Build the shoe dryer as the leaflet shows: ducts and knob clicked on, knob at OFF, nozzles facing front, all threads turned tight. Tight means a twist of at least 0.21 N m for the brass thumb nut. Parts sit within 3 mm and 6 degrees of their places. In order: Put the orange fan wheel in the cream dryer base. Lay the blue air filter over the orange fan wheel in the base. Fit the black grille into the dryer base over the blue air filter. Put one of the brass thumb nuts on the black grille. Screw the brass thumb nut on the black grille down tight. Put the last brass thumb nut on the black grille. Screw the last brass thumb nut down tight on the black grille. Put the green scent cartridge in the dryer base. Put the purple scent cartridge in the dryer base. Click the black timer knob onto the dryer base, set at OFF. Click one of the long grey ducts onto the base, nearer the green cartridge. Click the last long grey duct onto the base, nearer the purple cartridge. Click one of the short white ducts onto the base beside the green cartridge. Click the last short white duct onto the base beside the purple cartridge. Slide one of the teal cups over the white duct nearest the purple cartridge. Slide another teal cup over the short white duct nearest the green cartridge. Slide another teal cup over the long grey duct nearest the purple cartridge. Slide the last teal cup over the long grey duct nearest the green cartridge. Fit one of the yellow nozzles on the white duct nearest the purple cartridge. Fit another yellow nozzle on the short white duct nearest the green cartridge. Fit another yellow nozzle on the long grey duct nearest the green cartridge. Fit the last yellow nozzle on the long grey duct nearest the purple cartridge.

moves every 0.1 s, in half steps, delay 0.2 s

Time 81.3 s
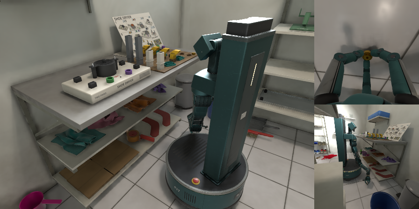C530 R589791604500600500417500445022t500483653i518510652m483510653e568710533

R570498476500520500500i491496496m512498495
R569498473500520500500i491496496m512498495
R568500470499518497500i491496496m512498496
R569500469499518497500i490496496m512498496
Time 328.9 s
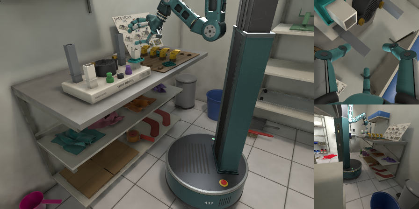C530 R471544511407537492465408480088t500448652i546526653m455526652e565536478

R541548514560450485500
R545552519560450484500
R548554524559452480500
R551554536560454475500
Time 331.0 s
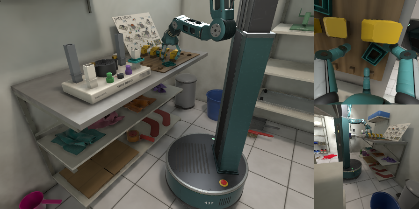C530 R517585547489597522544524414088t500448652i546526653m455526652e570533466

R498530501
R500516500
hold
R499504498
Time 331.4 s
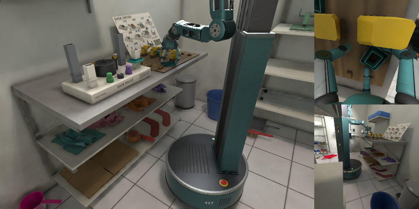C530 R516592547489597522544524413088t500448652i546526652m455526652e570534467

hold
hold
Rt500503500i497499500m502499500
Rt500505500i495497500m504497500
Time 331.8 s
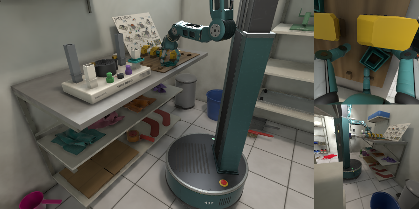C530 R516592547489597522544524414088t500448652i546526652m455526652e570534467

Rt500505500
Rt500505500m505497500
Rt500505500i496498501m504498501
Rt500504500i496498501m504498501
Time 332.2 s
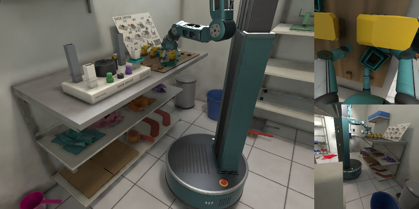C530 R516592547489597522544524414080t500453653i543525652m458524652e570534467

Rt500501500i498499500m502499500
R500504500t500504499i493496499m506496499
Rt500508498i488493498m512493497
Rt500510498i485491497m515492497
hold
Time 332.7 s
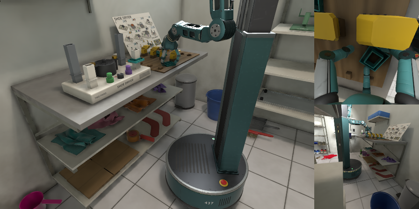C530 R516592547489597522544524414075t500457652i542524652m460523652e570534467

Rt500493502i495497501m502499501
Rt500491502i494497501
hold
Ri493496500
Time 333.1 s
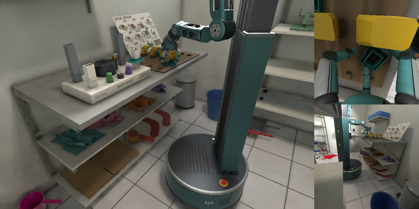C530 R516592547489597522544524414069t500464651i541524652m461522652e570534467

R500500500i492495500m504498500
R500476500i491495499m505497499
R500444500i491495499
R500410500i491495499m507496499
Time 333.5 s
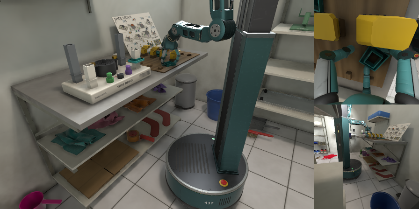C530 R516592547489597522544524413074t500457652i541523653m460523653e570534467

R499388496m508495499
R488376485500498500500i491495498m509495498
R471380469500496500500i490494498
R446408440500492500500m510494498
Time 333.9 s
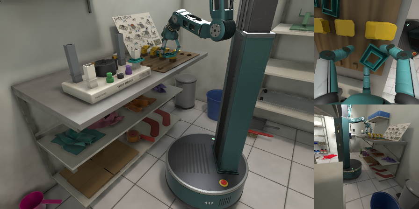C530 R516574546489597522544525414074t500457652i539523653m459524653e570534467

R425440415499488502500i490494498m511494498
R413468402499486504500i489494497m512493498
R409484394499486504500
R408490392499486502500m513493498
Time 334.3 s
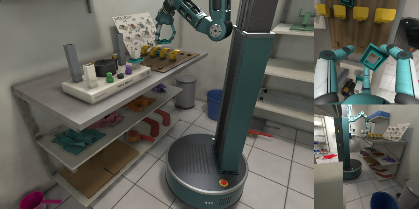C530 R506554535487597522548526416073t500457652i539523653m459524653e570535474

R406490393499486502500i488493497m514492497
R406490393499484504500
R406490391499484504500m515492497
R408490392499486504500i487493497m515491497
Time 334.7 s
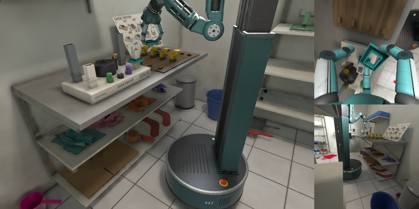C530 R487551513482596521556527422073t500457652i539522653m459523653e562536483

R408490392499486504500
R408490392497484505500i486492497m516491497
R408490392497484503500m517490497
R409490394499484502500m517490496
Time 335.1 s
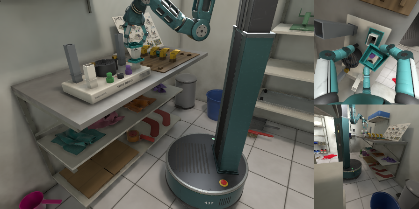C530 R467549490478595520563530428073t500457652i539523653m460523653e545535480

R409488394499486504500i485491497
R409488394497486505500m518490496
R412492398497486505500
R416502405499486504500i484490496m519489495
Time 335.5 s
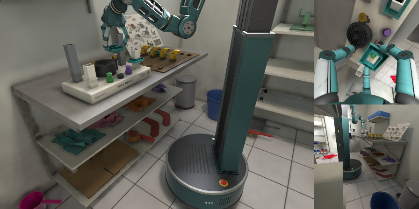C530 R447547467474595517570531436073t500457652i539523653m460523653e527530469

R427514416499486504500i483490496
R455534448
R482546480i482490496m519489495
R497534497m520489495
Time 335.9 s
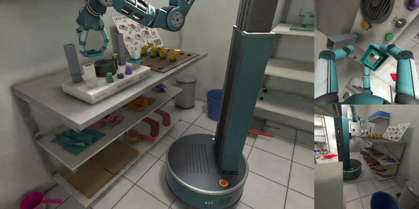C530 R430547446470594514575532443073t500457652i540523653m461523653e514520459

Ri481489495
R501502502m521488495
Ri480489495
hold
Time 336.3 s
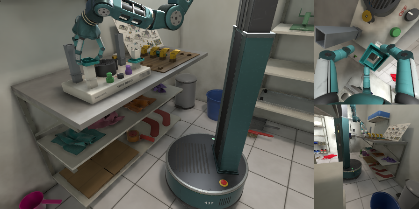C530 R427554443469594513576532443072t500457652i540523653m461523653e514520458

Ri479488495m521488494
Ri479488494m522487494
R501502502501500502500i478488494
R501504504502502501500
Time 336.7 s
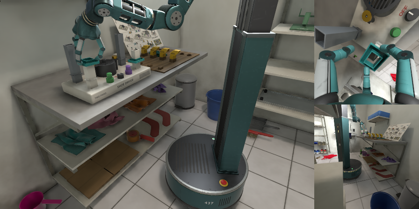C530 R427554443469594513576532443072t500457652i540523653m461523653e514520458

R503508503502504501500i478487494m523487494
R501508502i477487494
R498508499
R494504500i476486493m524486493
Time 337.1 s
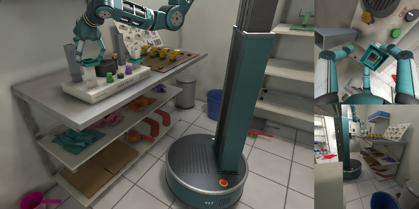C530 R427555444468594514574534442072t500457652i540523653m461522653e515520458

R492504500501500496500
R494506500501500489500
R496508499500500485500i475486493m525486493
R496510501500500484500
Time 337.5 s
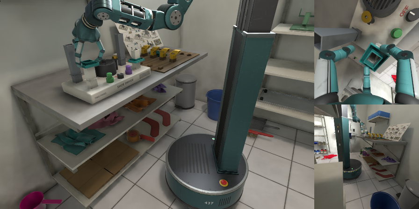C530 R426556444471594515575532443072t500457652i540523653m461522653e514520458

R498508501499500488500i474485492
R500502500500500494500m525485492
Rm526485492
Ri473484492
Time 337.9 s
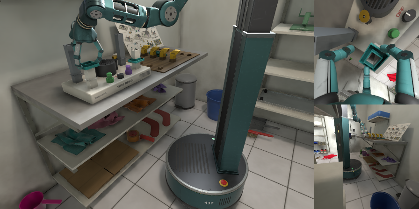C530 R426558444480597514578525443072t500457652i539523653m461522653e509516457

Ri473484491
R500502500i472484491m527485492
R500516500
R500534500m527484491
R500546500i471483490
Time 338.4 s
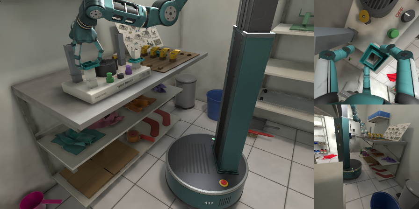C530 R426559444480597515578525443072t500457652i539523653m461522653e509516456

R501550502m528484491
R501542502
R500530500i470483490
R500516500
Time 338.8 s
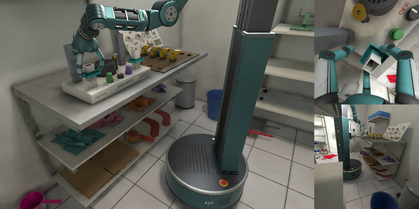C530 R426567444481597515578524443072t500457652i539523653m461522653e509516457

Ri470483489m529483490
Ri469482489
hold
R500500500t500497500i471483490m528484491
Rt500492500i476486492m523487493
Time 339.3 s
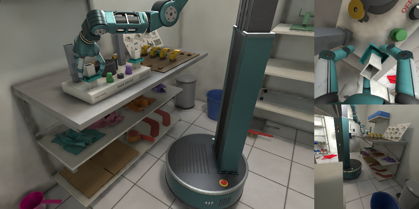C530 R426571444480597515578525443072t500457652i539523653m461522653e509516457

Rt500490500i478488493m520488494
Rt500493500i480488493m519489494
Ri481489494m518490495
Ri482490495m517490495
Ri484491496m516491496
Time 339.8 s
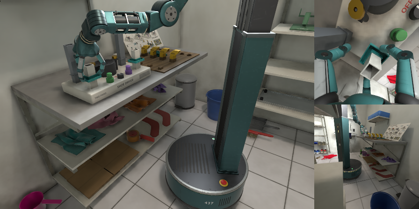C530 R426571444480597515578525443079t500448653i539522652m460523652e509516457

Ri485491496m515491496
Ri486492496m514492496
Ri488493497m513493497
Ri489494497m512493497
Ri490494498m510494498
Ri491495498m509495498
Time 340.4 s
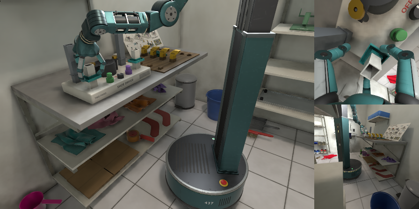C530 R426571444480597515578525443080t500447653i539523652m460523652e509516457

Ri492495499m508495499
Ri493496499m507496499
Ri494497499m506497499
Ri495497499m505497499
Ri497498500m504498500
Ri498499500m503498500
Ri499499500m502499500
Ri499500500m501499500
Ri500500501m501500500
Ri501501500m499500500
Ri501501500m498501500
Ri502501500m498501500
Ri503501500m497502500
Ri503502500m497502500
hold
Rm498501500
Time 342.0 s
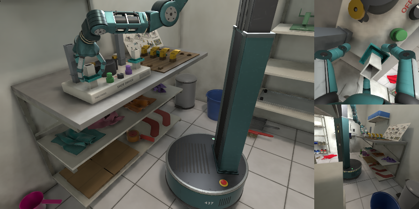C530 R426571444480597515578525443086t500447653i544525652m456525652e509516457

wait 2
R500478500t500496500i504502500m496502500
R500452500t500490500i509505500m491505500
R498426501499500502500t500490500i510505500m491505500
R497410503499502502500
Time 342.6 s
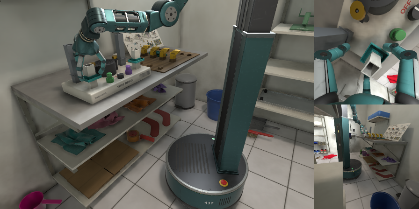C530 R426568444480597515578525443093t500445653i547527652m452527652e509516457

R497396503495506504500
R499390504487510506500t500499500
R501408510470524512500
R501436518455538519500
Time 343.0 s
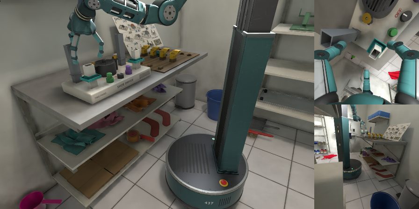C530 R426551444478597513577525441110t500436653i555532652m445532652e508515456

R497464528446546523500
R493480535444550524500
R491490542446552523500
R491490550446554523500
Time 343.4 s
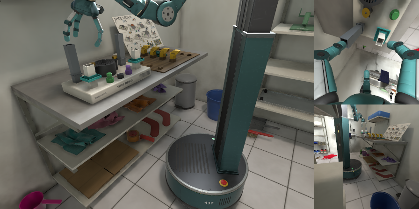C530 R425536448463592488552510415111t500436653i555532652m445532652e507516461

R492488560448556523500
R492484571450558522500
R495484578452558522500
R496484582453558523500
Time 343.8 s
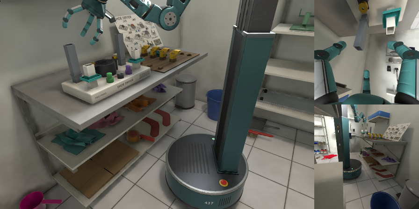C530 R422533459440576474515479403111t500436653i555532652m445532652e512522470

R498482592454560523500
R503482601454562523500
R506482606456562522500
R509484609457562524500
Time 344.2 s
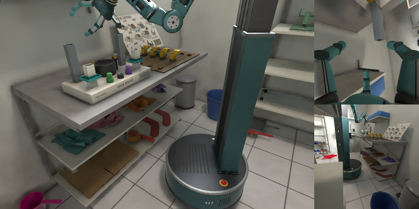C530 R421528478419555482481446418111t500436653i555532652m445532652e517526478

R515484616457562526500
R525486622459564526500
R531488622461564525500
R536492623461564525500
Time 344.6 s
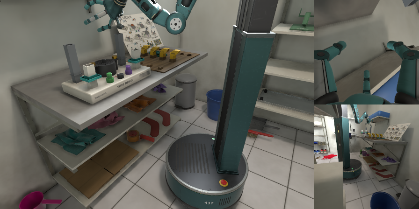C530 R424524503407537508464419454111t500436653i556532652m445532652e522528485

R542496623461564525500
R548498624462564527500
R556500620462564529500
R561502616462564529500
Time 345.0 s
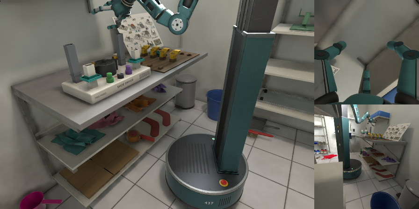C530 R432523531413527542469405497111t500436653i556532652m445532652e527530491

R565506615462564529500
R568510612462566529500
R572514603463564531500
R574518594465564532500
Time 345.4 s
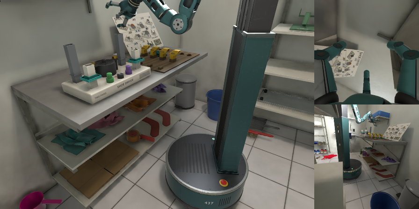C530 R446523557435527571497406533111t500436653i556532652m445532652e530530496

R577520591465564532500
R576520587464562535500
R573524577464562537500
R569526568464560537500
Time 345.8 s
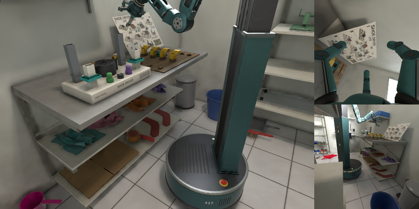C530 R463527578466536587538421548111t500436653i556532652m445532652e532530502

R566528565465560539500
R565526561466560541500
R557528555464558541500
R549526549464556543500
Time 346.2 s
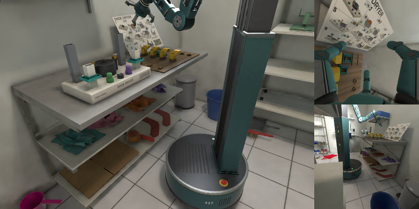C530 R478534593492554584578451539111t500436653i556532652m445532652e534529508

R543526544465554545500
R541526543465554545500
R534524540465554545500
R525520539465552547500
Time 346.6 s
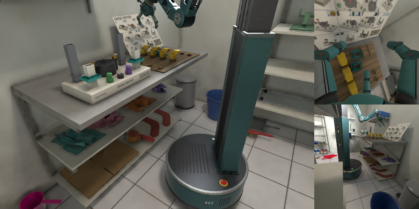C530 R489540603503574567599487510111t500436653i556532652m445532652e536527516

R514518538464550549500
R508520537462548552500
R500532537463544554500
R493548535465538553500
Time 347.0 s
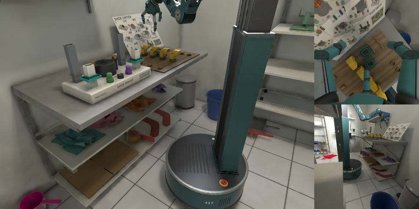C530 R494545611495590544594519471111t500436653i556532652m445532652e538523524

R487576528476526542500
R489606520487516527500
R496622509493510512500
R504622501497506503500
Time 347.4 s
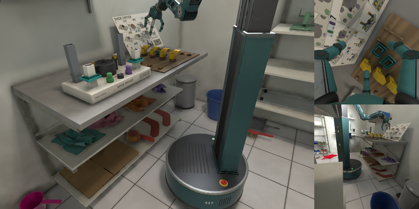C530 R491558617473592527573538443111t500436653i556532652m445532652e541520530

R509604495499506496500
R513578494498506494500
R507542496499502496500
R503516497499500498500
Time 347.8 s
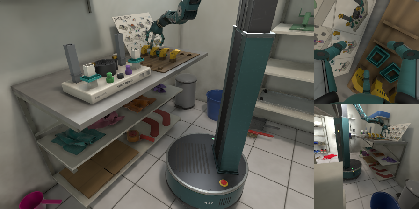C530 R492582618472593525568537437111t500436653i556532652m445532652e541519531

hold
hold
R498512501
R498524501
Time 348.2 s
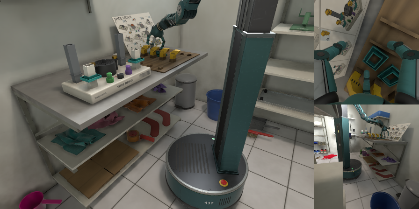C530 R493585617473593524568536437111t500436653i556532652m445532652e541519532

R499528502
R500524500
R500514500
hold
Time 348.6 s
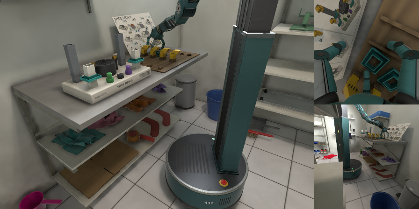C530 R493590617473593524569536437111t500436653i556532652m445532652e540517534

hold
Rt500504500i497498501m503498501
Rt500509500i492495500m508495500
R501506498500500500500t500512500i489494500m511493500
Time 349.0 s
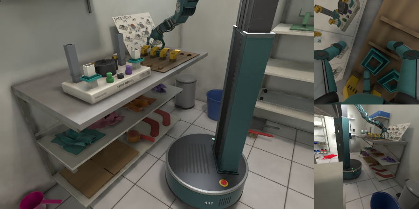C530 R493590618474593524569536437111t500436653i555532652m445532652e540515536

Ri489494500m511494500
R499504498t500505500i489494501m511494501
Rt500503500i491495501m510494501
Rt500504500i501500500m500500501
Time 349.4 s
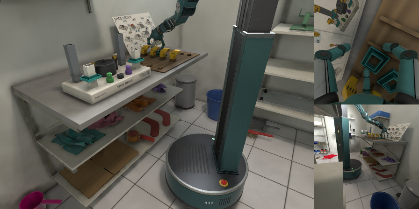C530 R493591618474593524569536436088t500448653i546526652m454526652e540516536

Rt500504500m499500500
Rt500505500
R499504498t500505500
Rt500502500i496498500m504498500
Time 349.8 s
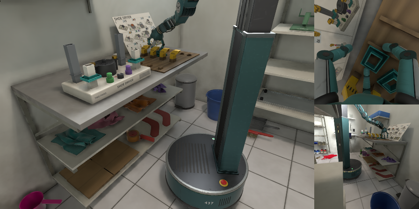C530 R493591618474593524569536437085t500453653i546526652m455526653e540516536

Rt500504499i491495500m509495499
Rt500508498i486492498m514492498
Rt500508498i485491498m515491498
Rm515491498
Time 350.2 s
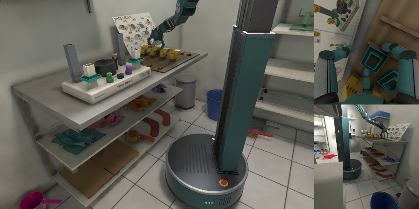C530 R493591618474593524569536437079t500458652i545526652m456525652e540516536

hold
hold
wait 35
R498480499
R498456499
